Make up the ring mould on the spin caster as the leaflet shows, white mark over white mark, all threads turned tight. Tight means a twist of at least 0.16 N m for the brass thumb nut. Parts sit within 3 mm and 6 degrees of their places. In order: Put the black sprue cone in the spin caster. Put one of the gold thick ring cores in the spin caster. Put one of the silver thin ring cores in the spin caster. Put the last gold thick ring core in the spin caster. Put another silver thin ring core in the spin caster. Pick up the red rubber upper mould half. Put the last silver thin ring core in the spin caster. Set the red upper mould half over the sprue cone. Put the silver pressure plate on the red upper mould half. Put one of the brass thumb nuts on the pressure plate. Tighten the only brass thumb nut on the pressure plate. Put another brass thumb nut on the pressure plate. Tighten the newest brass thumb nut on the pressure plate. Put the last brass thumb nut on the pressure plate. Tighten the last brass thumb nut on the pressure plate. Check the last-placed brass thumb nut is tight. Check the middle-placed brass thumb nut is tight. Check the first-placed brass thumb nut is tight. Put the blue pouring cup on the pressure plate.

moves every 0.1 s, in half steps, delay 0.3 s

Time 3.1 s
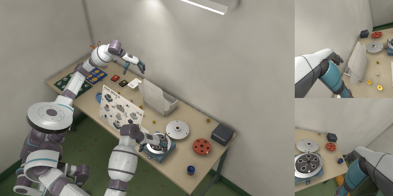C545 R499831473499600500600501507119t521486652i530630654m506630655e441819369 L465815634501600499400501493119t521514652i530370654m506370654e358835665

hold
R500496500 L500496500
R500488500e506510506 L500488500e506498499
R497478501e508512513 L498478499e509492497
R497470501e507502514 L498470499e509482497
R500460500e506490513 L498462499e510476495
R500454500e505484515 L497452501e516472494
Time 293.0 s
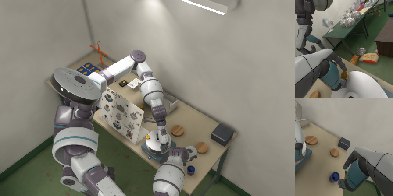C545 R554858468500600499577500563022t521529653i522588655m509554593e488789347 L515868502500600500467500594016t519467653i525416656m509444587e473786632

Lt498487497i502514497
Li504513497
Lt497486497i505514496
Lt496485497i505514496
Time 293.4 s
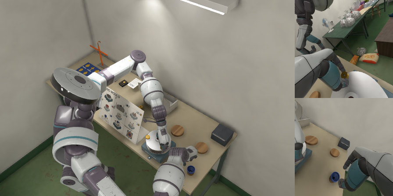C545 R554857468500600499577500563022t521529653i522588655m509554593e488789347 L515868501500600500467500594011t522464653i523420656m509444587e473785632

Lt496484497i505515496
Lt497483497i505516496
Lt498482497i503516496
Lt500482498i501516496
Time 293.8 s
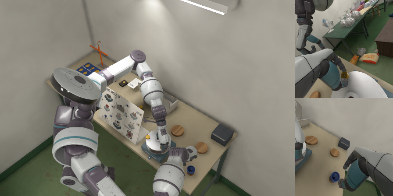C545 R554858468500600499577500563022t521529653i522588655m509554593e488789347 L515868502500600500467500594009t514462653i530421656m509444587e473786632

Li499515496
Lt496497500i503501500
Lt496501500i504498500
Lt498503500i502496500
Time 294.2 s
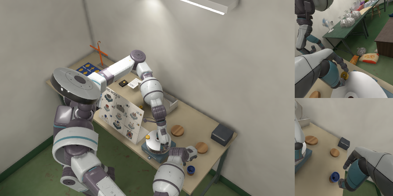C545 R554857468500600499577500563022t521529653i522588655m509554593e488789347 L515868502500600500467500594002t506458653i538426655m509444587e473785632

Lt504506500i496493500
Lt512509500i488491500
Lt517508500i485493500
Lt514504499i488497499
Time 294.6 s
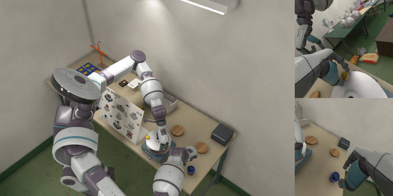C545 R554858468500600499577500563022t521529653i522588655m509554593e488789347 L515868501500600500467500594004t503459653i541424655m509444587e473786632

Lt508497499i494504499
Lt503489498i498511498
Lt502485497i501515497
Lt499486497i502514497
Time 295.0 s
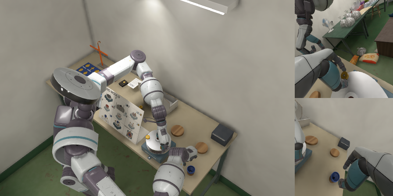C545 R554857468500600499577500563022t521529653i522588655m509554593e488789347 L515868502500600500467500594015t521466653i525417655m509444587e473786632

Lt498486497i503514497
Lt497486497i504514497
Lt497485497i505515497
Lt497484497i505515496
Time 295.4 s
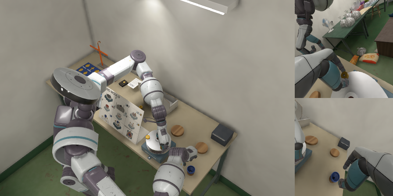C545 R554858468500600499577500563022t521529653i522588655m509554593e488789347 L515868501500600500467500594012t521464653i524420655m509444587e473786632

Lt498483497i505515496
Lt499483497i503516496
Lt500483498i501516496
Lt502484498i499515496
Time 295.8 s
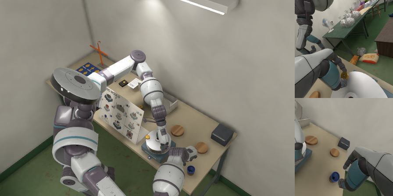C545 R554858468500600499577500563022t521529653i522588655m509554593e488789347 L515868501500600500467500594008t513462653i531422655m509444587e473786632

Lt497497500i503502500
Lt496501500i505498500
Li504497500
Lt501505500i499495500
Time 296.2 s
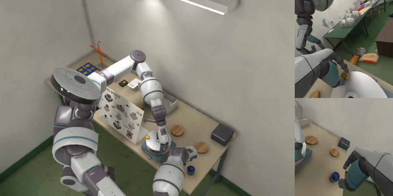C545 R554857468500600499577500563022t521529653i522588655m509554593e488789347 L515868502500600500467500594000t506456653i538428655m509444587e473785632

Lt509508500i491492500
Lt515509500i485492500
Lt515507500i485494500
Lt510500499i491501499
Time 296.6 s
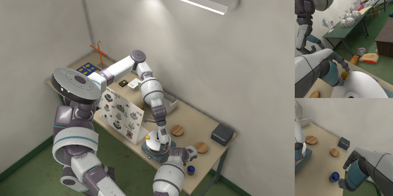C545 R554858468500600499577500563022t521529653i522588655m509554593e488789347 L515868502500600500467500594005t504459653i540423655m509444587e473786632

Lt505492498i497508498
Lt503486497i501514497
Lt499487498i502514498
L500500500
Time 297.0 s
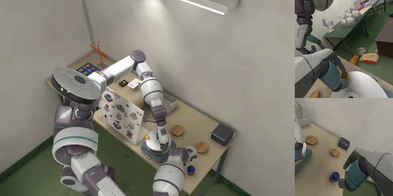C545 R554858468500600499577500563022t521529653i522588655m509554593e488789347 L515868502500600500467500594014t521465653i524418655m509444587e473786632

Lt497487497i503513497
Lt497486497i505513496
Lt496485497i506514496
Lt497484497i506515496
